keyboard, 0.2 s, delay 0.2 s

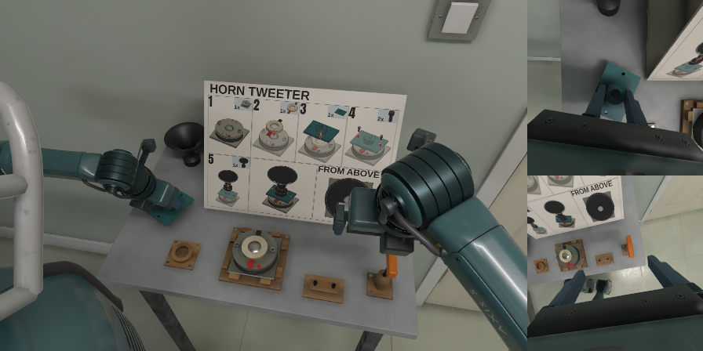R 149 451 290, 7 93 36, 99 -1 -17, 110. L -252 661 520, 15 92 36, 92 0 -39, 33. Base. Camera 709, -3 74 67, 100 5 0

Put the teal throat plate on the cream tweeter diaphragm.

L> d27 r19 s19 k1 e10 j1 x8
